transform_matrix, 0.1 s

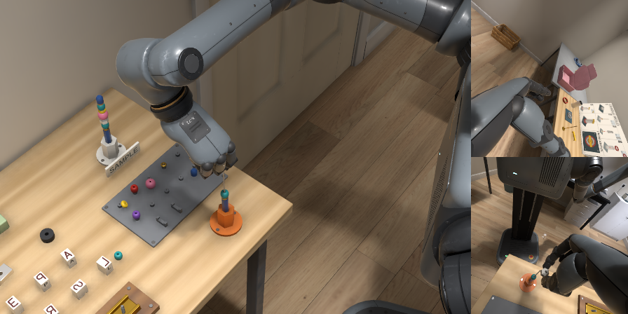R 480 32 190, 4 -24 -97, -87 47 -15, 2, tips 16 34 123, 25 60 125, 6 45 65, -13 42 58. L 245 505 342, 95 -18 -26, -7 -92 39, 96, tips 17 13 122, 29 -106 123, 6 -107 125, -18 -107 121. Base. Camera 227 724 1099, 19 -60 -77, -95 -30 0
right matrix: -0.490 -0.871 0.040 0.480 -0.850 0.467 -0.243 0.032 0.193 -0.153 -0.969 0.190; gripper: 0.002; thumb: 0.016 0.034 0.123; index: 0.025 0.060 0.125; middle: 0.006 0.045 0.065; ring: -0.013 0.042 0.058
left matrix: 0.314 -0.068 0.947 0.245 0.350 -0.919 -0.182 0.505 0.883 0.389 -0.264 0.342; gripper: 0.096; thumb: 0.017 0.013 0.122; index: 0.029 -0.106 0.123; middle: 0.006 -0.107 0.125; ring: -0.018 -0.107 0.121
base: 0.000 0.000 0.000

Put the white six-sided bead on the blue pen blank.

right matrix: -0.484 -0.875 0.023 0.469 -0.845 0.460 -0.273 0.030 0.228 -0.151 -0.962 0.189; gripper: 0.001; thumb: 0.018 0.041 0.121; index: 0.025 0.053 0.123; middle: 0.006 0.045 0.064; ring: -0.013 0.043 0.057
left matrix: 0.314 -0.068 0.947 0.246 0.349 -0.919 -0.182 0.505 0.883 0.388 -0.265 0.342
